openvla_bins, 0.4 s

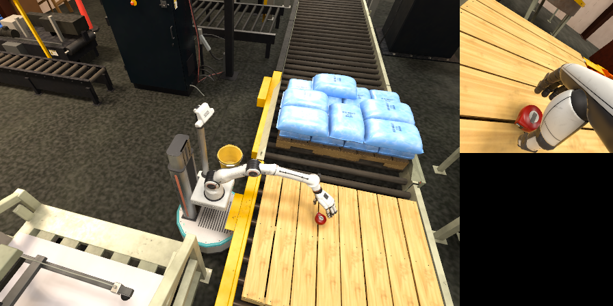R 690 403 1795, 2 66 75, 80 44 -40, 104, tips 22 7 177, 30 130 178, 6 134 178, -17 135 173, -39 135 152. Camera 2328, -1 -65 -76

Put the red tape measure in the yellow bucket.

131 160 111 128 134 134 210 128 126 127 128 128 128 128 126 128 128 128 128 128 127 128
